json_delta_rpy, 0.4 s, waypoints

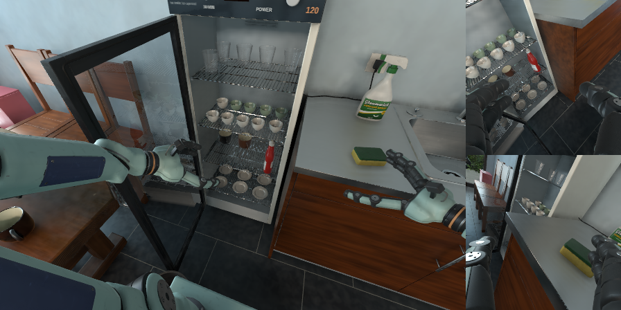R 571 -230 442, 66 72 -23, 75 -57 34, 152, tips 0 -92 177, 15 90 178, -15 90 178. L 455 274 431, 72 -39 -58, -60 -77 -22, 116, tips 0 72 177, 15 -66 178, -15 -66 178. Camera 48 28 898, 70 25 -68, 33 -94 0

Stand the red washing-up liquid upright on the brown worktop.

{"right": {"position": {"x": 0.1, "y": 0.1, "z": -0.2}, "rotation": {"roll": 0.0, "pitch": 0.0, "yaw": 0.1}}, "left": {"position": {"x": 68.0, "y": -40.7, "z": -52.3}, "rotation": {"roll": 2.6, "pitch": 6.0, "yaw": 0.8}, "grip": 0.58, "thumb": {"thumb_x": 0.0, "thumb_y": -11.9, "thumb_z": 0.0}, "index": {"index_x": 0.0, "index_y": 17.5, "index_z": 0.0}, "middle": {"middle_x": 0.0, "middle_y": 17.5, "middle_z": 0.0}}}
